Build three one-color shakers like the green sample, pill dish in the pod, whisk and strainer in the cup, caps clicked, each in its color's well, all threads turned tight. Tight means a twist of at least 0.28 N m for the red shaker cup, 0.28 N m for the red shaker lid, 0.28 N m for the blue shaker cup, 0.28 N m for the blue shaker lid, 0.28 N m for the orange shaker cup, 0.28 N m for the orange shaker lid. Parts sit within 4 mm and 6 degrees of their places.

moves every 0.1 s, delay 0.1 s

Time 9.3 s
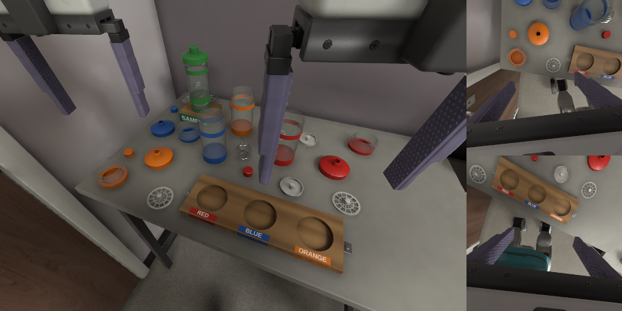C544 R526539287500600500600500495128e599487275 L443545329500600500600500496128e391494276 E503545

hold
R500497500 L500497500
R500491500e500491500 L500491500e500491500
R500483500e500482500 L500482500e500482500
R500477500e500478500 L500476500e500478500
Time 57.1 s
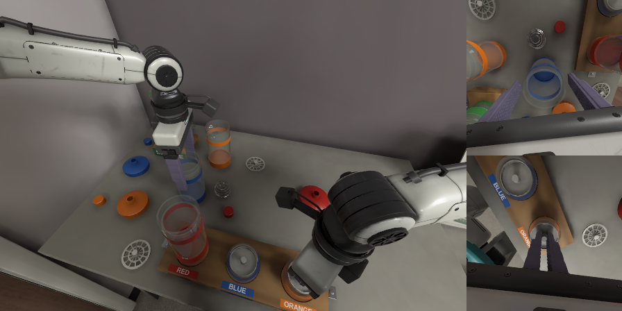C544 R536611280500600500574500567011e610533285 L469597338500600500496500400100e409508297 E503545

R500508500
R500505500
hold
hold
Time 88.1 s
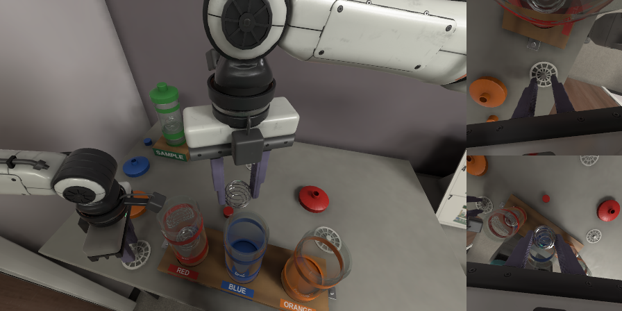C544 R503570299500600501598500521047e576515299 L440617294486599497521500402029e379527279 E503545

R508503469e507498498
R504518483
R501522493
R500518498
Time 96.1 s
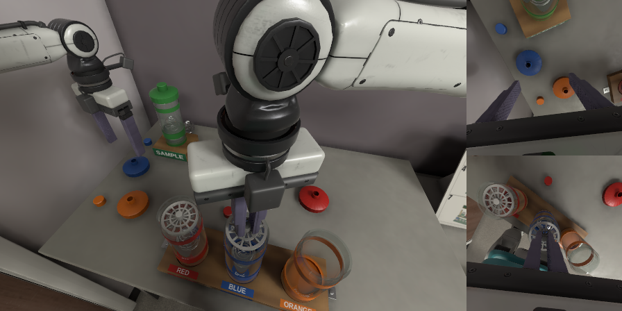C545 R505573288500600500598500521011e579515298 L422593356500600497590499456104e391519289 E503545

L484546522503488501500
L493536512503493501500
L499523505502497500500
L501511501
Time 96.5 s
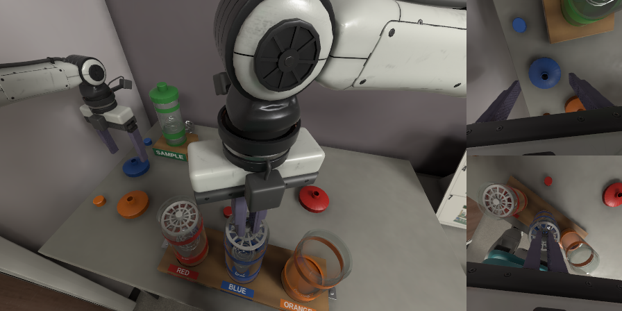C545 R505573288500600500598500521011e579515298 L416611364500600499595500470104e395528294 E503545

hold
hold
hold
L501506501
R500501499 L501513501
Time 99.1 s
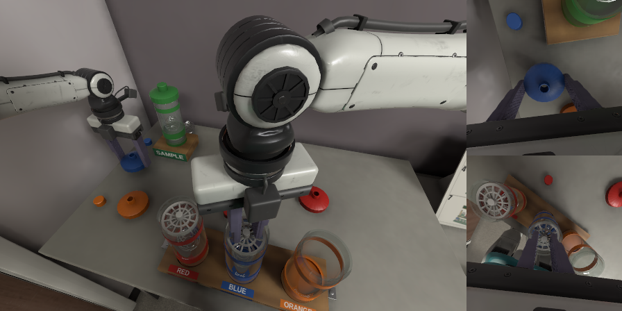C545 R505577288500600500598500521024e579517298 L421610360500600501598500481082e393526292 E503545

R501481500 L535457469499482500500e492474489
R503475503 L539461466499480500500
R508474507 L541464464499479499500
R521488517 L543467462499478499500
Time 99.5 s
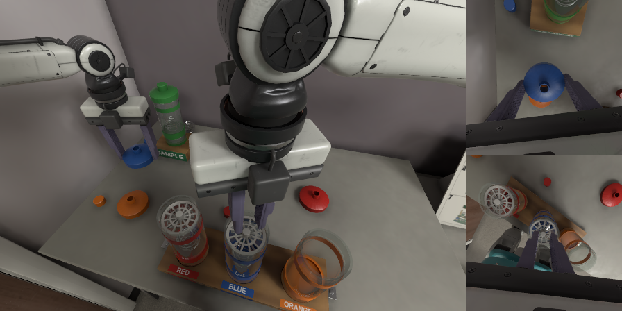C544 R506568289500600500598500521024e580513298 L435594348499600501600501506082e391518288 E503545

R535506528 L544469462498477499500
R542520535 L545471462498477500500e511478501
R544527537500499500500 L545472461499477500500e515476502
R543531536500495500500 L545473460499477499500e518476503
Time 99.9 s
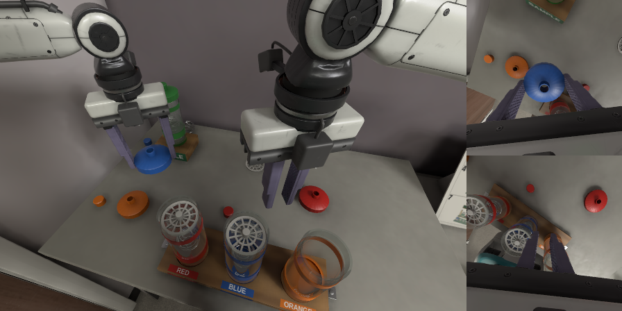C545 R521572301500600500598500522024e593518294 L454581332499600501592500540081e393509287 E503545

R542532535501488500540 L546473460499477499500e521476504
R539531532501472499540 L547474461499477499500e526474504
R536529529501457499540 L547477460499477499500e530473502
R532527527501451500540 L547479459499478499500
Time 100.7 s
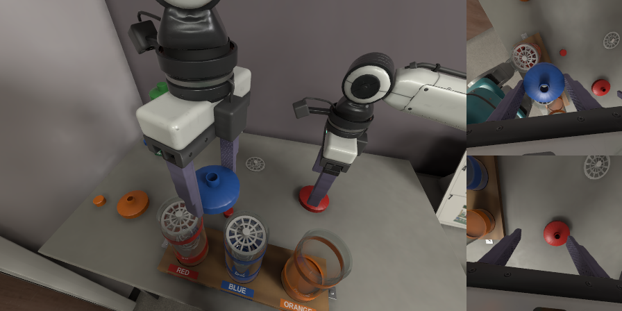C544 R553599328500600499520501598104e613535282 L497562295499600500545500589081e423484288 E503545

R520533518501461500500 L530522475500488499500
R512527511501475499500 L516525487499493499500
R504519504501488499500 L506520496
R500510501501496500500 L501511500
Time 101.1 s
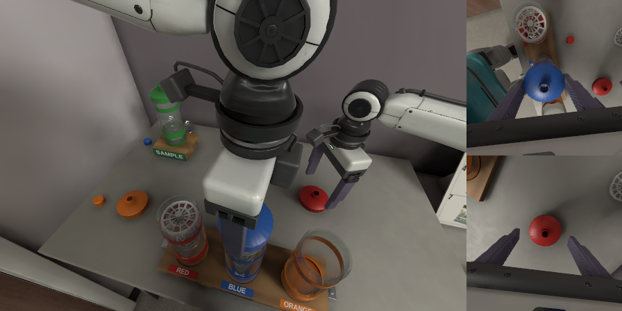C545 R559610333500600499481501598104e613539281 L505570288499600500535500594082e432483289 E503545

hold
hold
hold
R500505501 L501501499
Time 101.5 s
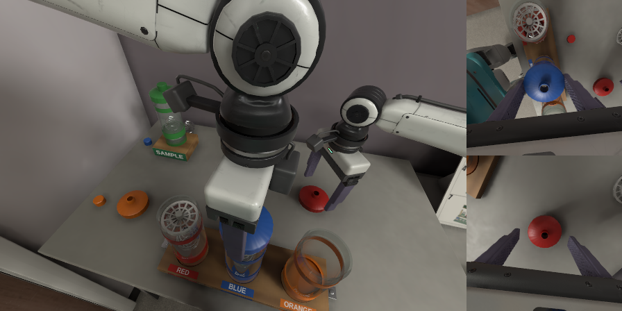C544 R559612333500600500479500598104e613540281 L505572288500600500535500594082e433484290 E503545

R500512501 L502502499
R500520500 L502503499
R501524500 L501504500500499500500
R500520500 L500506500e502498500
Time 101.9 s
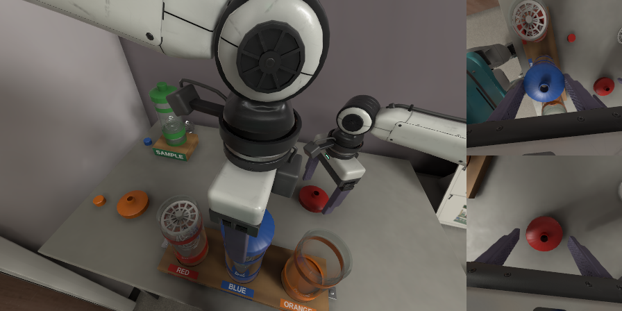C544 R559618333500600500479500598104e613542281 L506573288500600500535500594082e434484291 E503545

R500512500500499500466 L499506500
R500506500 L500506500
L500506500
hold
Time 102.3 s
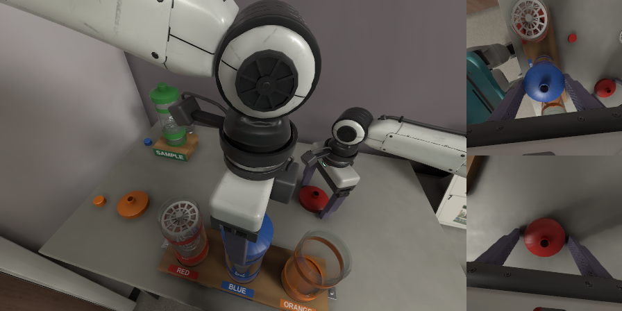C544 R559623333500600500478500598103e613545281 L506576288500600500534500594082e434484291 E503545

hold
hold
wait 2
L500505500500512500500
L500507500500526500500
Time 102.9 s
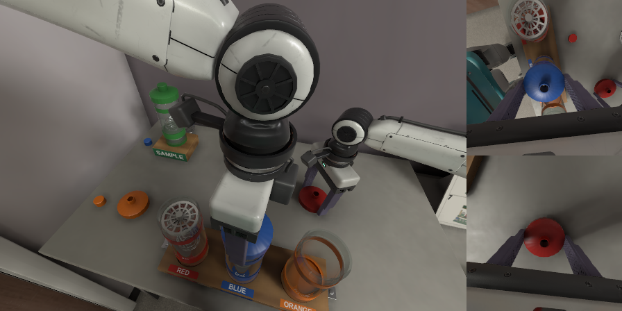C544 R559623333500600500478500598081e613545281 L506576288500600500534500594082e435484291 E503545

L500508501500539500500
L500508501500550500500e498519512
L500508501500555500500e498519511
R500500501 L500507501500556500500e499520511
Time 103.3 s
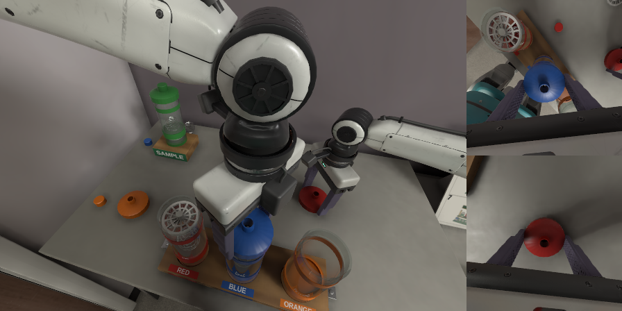C544 R559623333500600500478500598081e613545281 L506577288500600500578500563082e433490295 E503545

L500507501500556500500e499520511
L500507501500556500500e499520511
L500507501500556500500e500519510
L500507501501556500500e500519509
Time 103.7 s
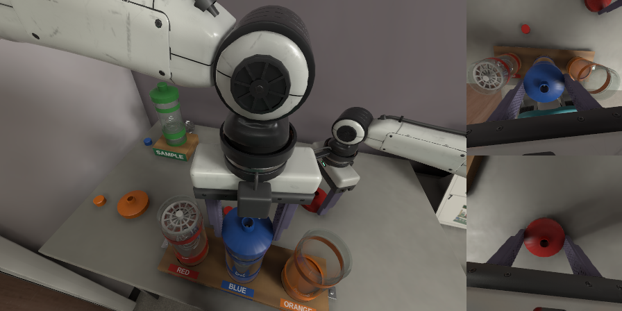C544 R559623333500600500478500598081e613545281 L506577288500600500599500484081e432497299 E503545

L500507501501556500500e500518508
L500507501500557500500e500517507
L500507501500557500500e501516506
L500507500501556500500e501517506
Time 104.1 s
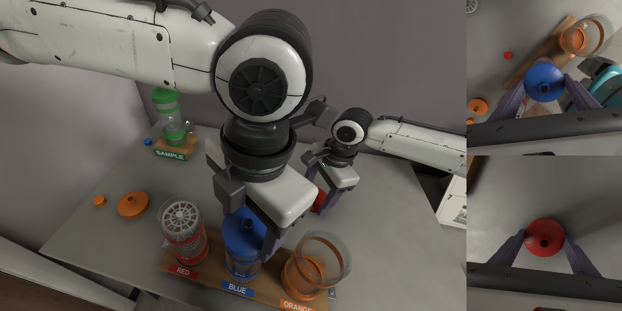C544 R559623333500600500478500598081e613545281 L506577288500600500554500416081e432504302 E503545

L500507500501556500500e501517506
L500507501500556500500e501516505
L500507501500556500500e502514504
L500507500501556500500
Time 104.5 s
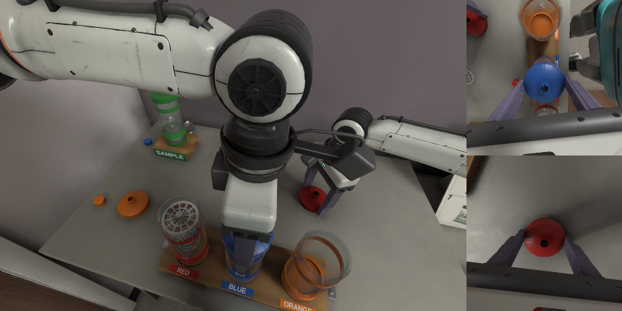C544 R559623333500600500478500598081e613545281 L506577288500600499473499404081e432510304 E503545

L500507500501556499500
L500507501500556499500
L500507501500556500500e501513503
L500507500500556500500e501510502
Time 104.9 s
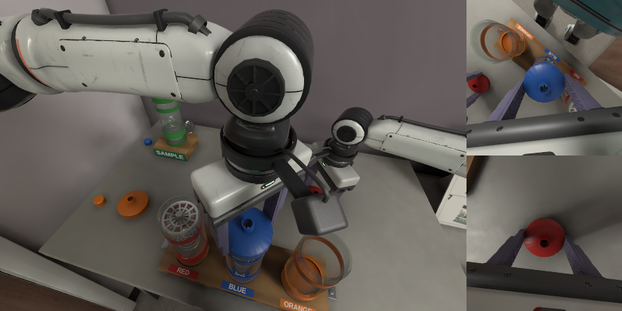C544 R559623333500600500478500598081e613545281 L506577288500600500411500455081e433516306 E503545

L500507500500557499500
L500507500500557499500
L500507500500556499500
L500508500500556499500e499513502
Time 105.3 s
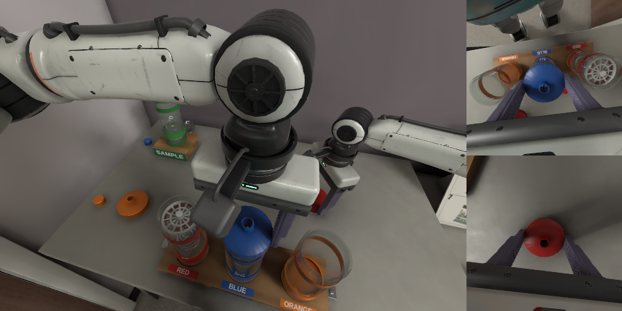C544 R559623333500600500478500598081e613545281 L506577288499600500407499537081e434520307 E503545

L500508500500556499500e500510501
L500507500500555500500
L500505501499548500500
L500503501499538500519
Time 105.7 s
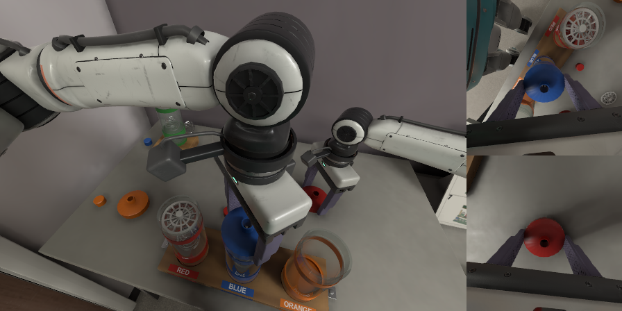C544 R559623333500600500478500598081e613545281 L506577288500600501464499593081e435523307 E503545

L500501500500523500500
R500500500 L500500500
hold
hold
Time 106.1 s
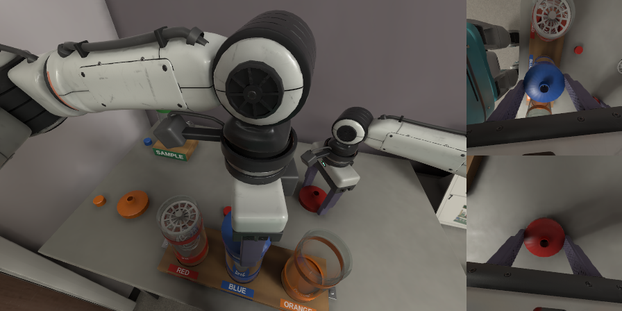C545 R559623333500600500478500598081e613545281 L506577288500600501500499600096e435525307 E503545

hold
hold
hold
L500501500500488500500
L500502500500475500500
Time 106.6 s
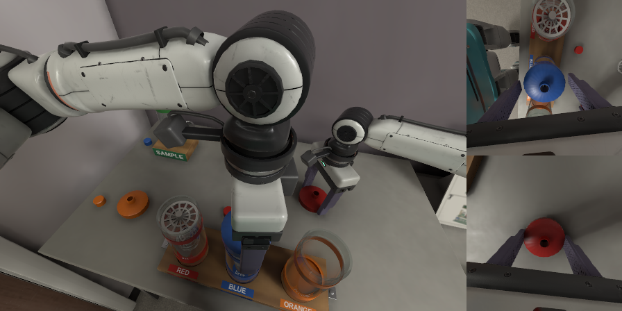C544 R559623333500600500478500598081e613545281 L506577288500600500498500600100e435525307 E503545

L500503500500461500500e498493499
L500505500500450500500
L499507500500445500500
L500508499500444499500
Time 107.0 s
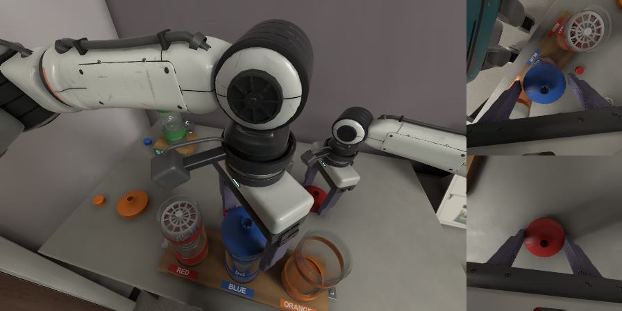C544 R559623333500600500478500598081e613545281 L506579288500600500439500579100e434523307 E503545

L500510499500444500500
L500510500500444500500e499494499
L500511500500444500500
L500512500500444500500
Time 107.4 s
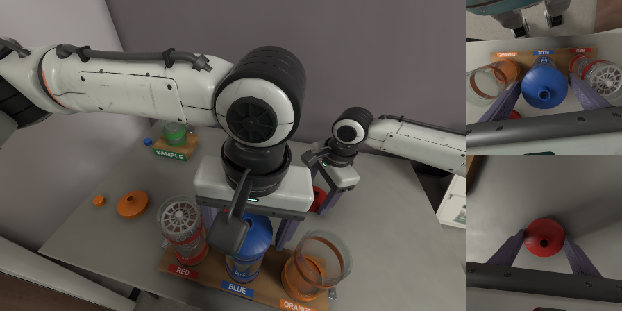C545 R559623333500600500478500598081e613545281 L506583288500600500400500506100e433522307 E503545

L500513500500444500500
L500513500500445500500
L500513500500445500500e499498500
L500513500500444500500e501495499
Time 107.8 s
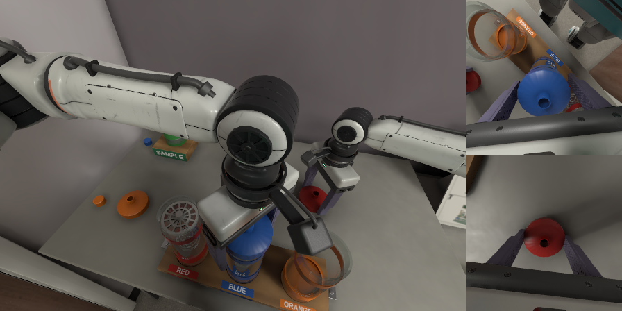C544 R559623333500600500478500598081e613545281 L506589288500600500429500429100e433522307 E503545

L500512500500444500500
L500512500500444500500
L500511500500444500500
L500511500500444500500
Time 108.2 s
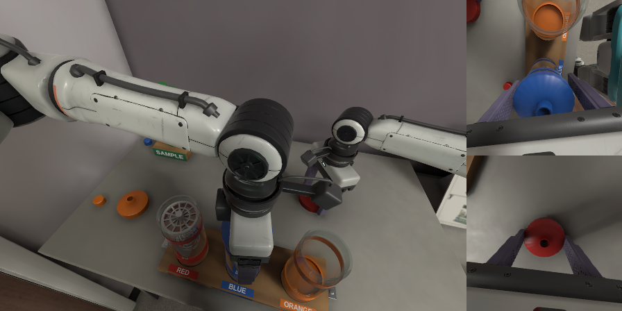C545 R559623333500600500478500598081e613545281 L506594288500600500507500400100e433521307 E503545

L500509500500444500500
L500509500500444500500e501498500
L500507500500445500500e500497500
L500506500500445500500e500497500
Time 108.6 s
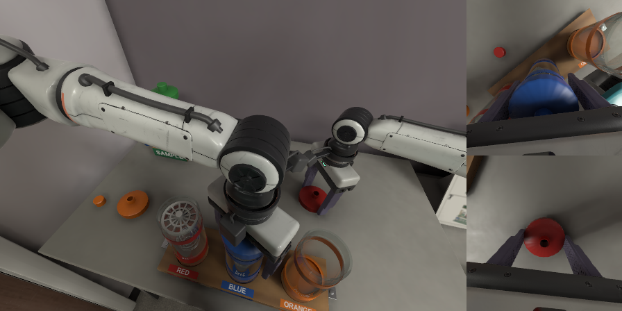C545 R559623333500600500478500598081e613545281 L506599288500600500579500439100e434521307 E503545

L500504500500444500500e499497500
L500503500500445499500e500497499
L500505500500452500500
L500508500500462500470
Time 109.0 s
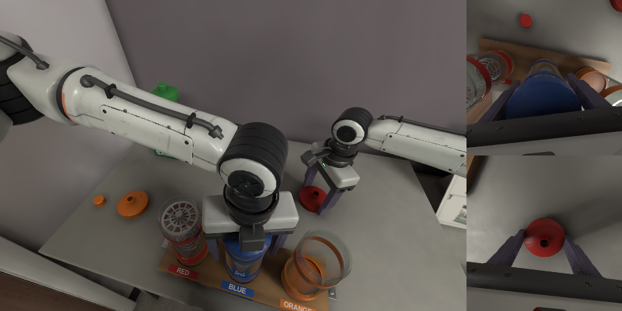C544 R559623333500600500478500598081e613545281 L506601288500600500597500524100e434520307 E503545

L500511500500479500500
L499515499500493500500
L498516499
hold
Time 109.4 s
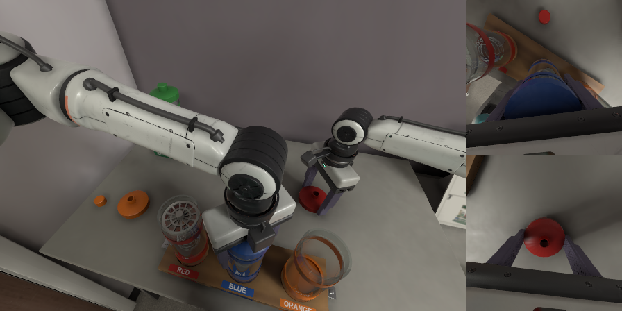C544 R559623333500600500478500598081e613545282 L506601289501600501590499543083e434520307 E503545

L498516500
hold
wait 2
L498517499499512501500
L498518499499526501500
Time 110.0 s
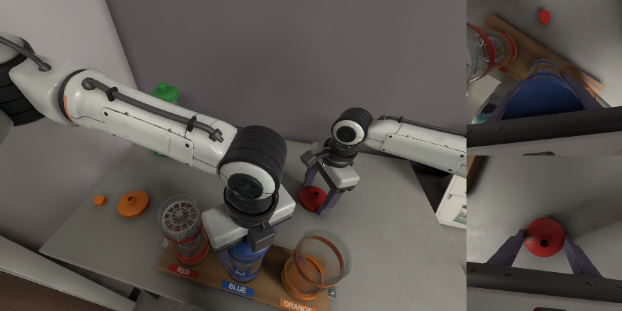C544 R559623333500600500478500598081e613545282 L506601289501600501591499541082e434520307 E503545

L498518500500540501500
L498518500500550502500e502508502
L498518500500555502500e502508502
L498518500500556501500e503509501
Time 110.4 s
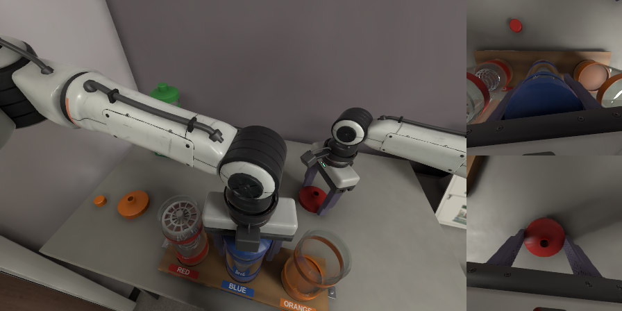C544 R559623333500600500478500598081e613545282 L506602289501600500598499480082e434521307 E503545

L498518500500557501500e503510501
L498518500500557502500e502510502
L498518500501556502500e503510502
L498518500501556501500e504508501
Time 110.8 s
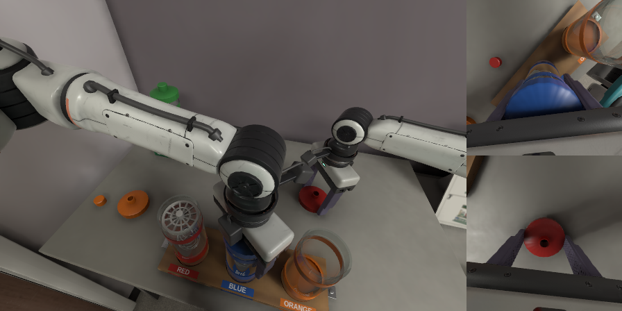C544 R559623333500600500478500598081e613545282 L506602288502600500542499409082e434522308 E503545

L497518500501557502500
L497518500501557502500
L498518501501556502500
L498518501502556501500
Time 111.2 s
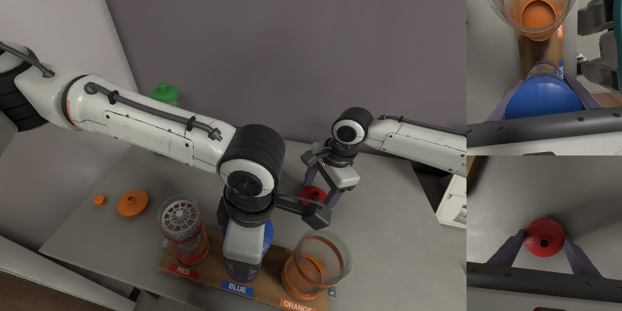C544 R559623333500600500478500598081e613545282 L506602288501600499461499408082e434523308 E503545

L498518501502557501500e504507501
L498518501502557501500e504505501
L499518501502556500500e502507501
L499518501501556499500e500510501
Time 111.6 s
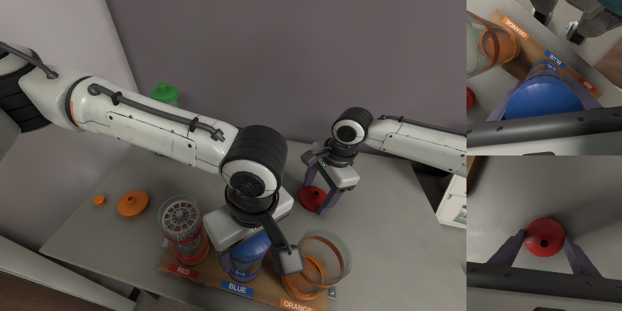C544 R559623333500600500478500598081e613545282 L506602288500600499406499467082e434523308 E503545

L500518501501557499500e500508501
L500518501501557499500
L500518500500556499500
L500518499500556499500
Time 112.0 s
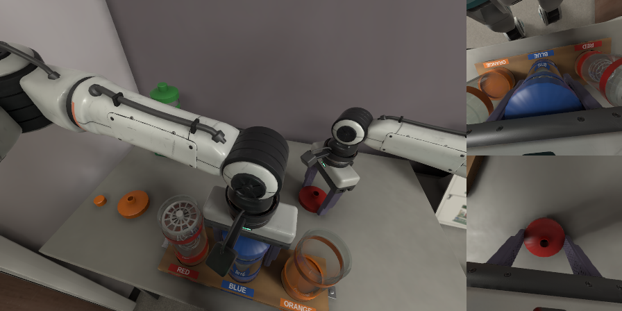C544 R559623333500600500478500598081e613545282 L506602289499600500408499539082e435523308 E503545

L499518499500557499500
L499518499499556500500e499509501
L499518499499548500500e499509501
L498518499499538500500e499509501
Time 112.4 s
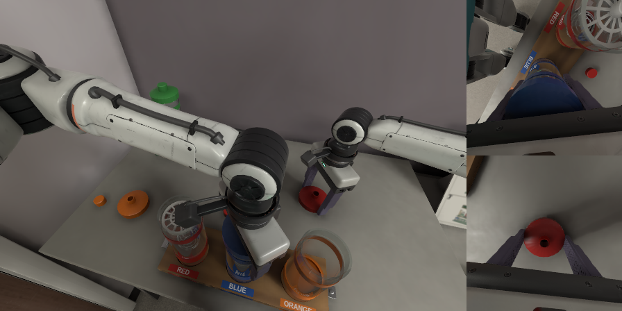C544 R559623333500600500478500598081e613545282 L506602289500600501464499593082e434524308 E503545

L498518499499523500500
hold
L498518499499503501500
hold
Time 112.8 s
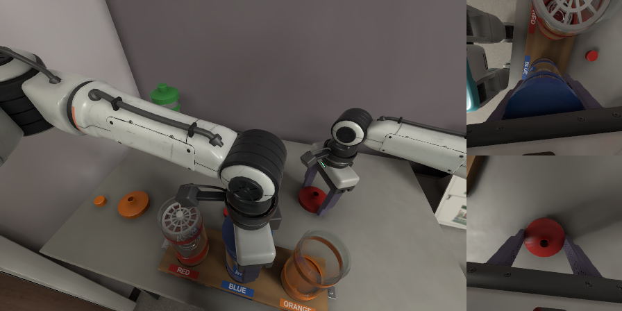C544 R559624333500600500478500598081e613545282 L506603289501600501490499600082e434525308 E503545

hold
L497508499
L497500499499501501518
L498498499
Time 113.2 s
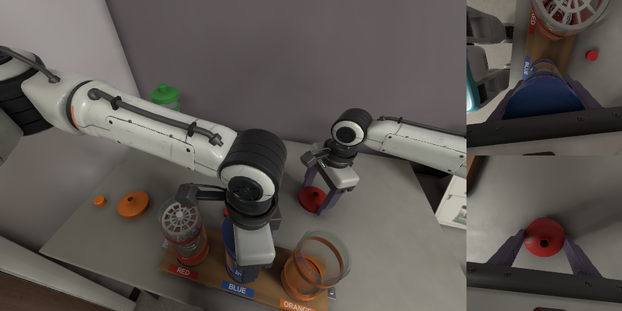C544 R559624333500600500478500598081e612545281 L506602288500600500491500600082e434524307 E503545

hold
L500498500
hold
hold
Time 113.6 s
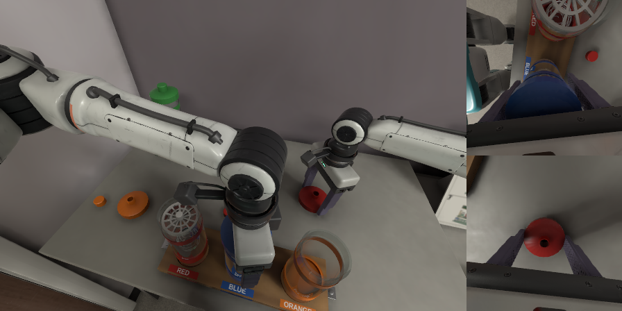C544 R559623333500600500478500598081e612545281 L506602288500600500492500600100e434524307 E503545

L500501500500498500500
L500501500500489500500
L500501499500477500500
L500501500500463500500e501496499
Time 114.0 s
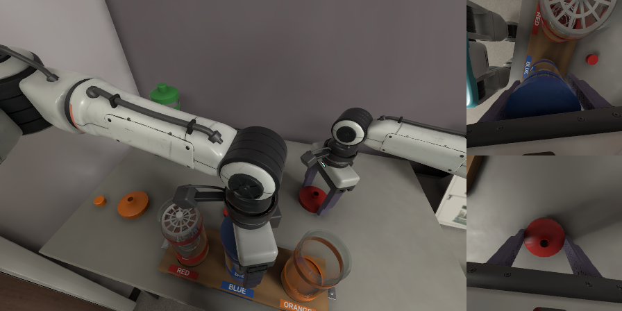C544 R559624333500600500478500598081e612545281 L506602288500600500480500598100e434524307 E503545

Re500498501 L500501500500452500500
L500500500500448500500
L500500500500447500500
L500500500500446500500
